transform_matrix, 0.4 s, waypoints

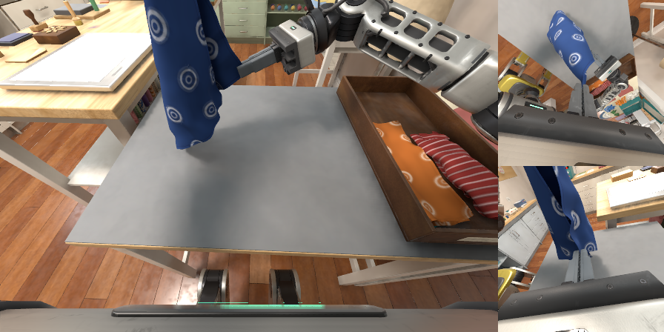R 480 11 188, -19 91 -36, 98 18 -7, 2. L 425 115 412, -1 -42 -91, 63 -71 32, 2. Base. Head 0 53. Camera 114 0 352, 61 0 -80, 0 -100 0
right matrix: 0.005 0.982 -0.191 0.480 0.365 0.176 0.914 0.011 0.931 -0.074 -0.358 0.188; gripper: 0.002
left matrix: 0.780 0.626 -0.009 0.425 0.567 -0.711 -0.416 0.115 -0.267 0.319 -0.909 0.412; gripper: 0.002
base: 0.000 0.000 0.000
head: 0.001 0.921

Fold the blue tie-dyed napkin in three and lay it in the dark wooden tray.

right matrix: 0.008 0.987 -0.163 0.458 0.454 0.141 0.880 -0.015 0.891 -0.081 -0.447 0.201; gripper: 0.000
left matrix: 0.918 0.396 -0.015 0.409 0.353 -0.836 -0.421 0.122 -0.179 0.381 -0.907 0.406; gripper: 0.000
